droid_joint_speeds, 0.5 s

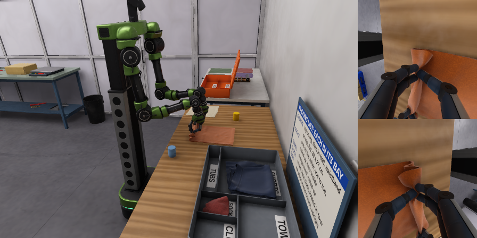R joints -20 0 104 -4 -87 -154, 418 -72 59, -38 9 -92, -92 6 39, 0, tips 0 -10 145, 12 4 146, -12 4 147. L joints -19 1 104 -4 -87 -157, 424 80 59, -38 -8 -92, 92 4 -39, 0, tips 0 8 146, 12 -6 147, -12 -5 148. Torso joints 678. Base. Camera 684 -1526 849, -22 88 -42, 97 22 -5

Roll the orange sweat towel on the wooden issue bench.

[-0.27, -0.47, 0.44, -0.37, 0.46, 0.30, 1.00, 0.000, 0.000, 0.000, 0.000, 0.000, 0.000, 0.000, 0.000, 0.000, -0.25, -0.47, 0.45, -0.35, 0.47, 0.27, 1.00, 0.000, 0.000, 0.000, 0.000, 0.000, 0.000, 0.000, 0.000, 0.000, 0.000, 0.000, 0.000, 0.000]
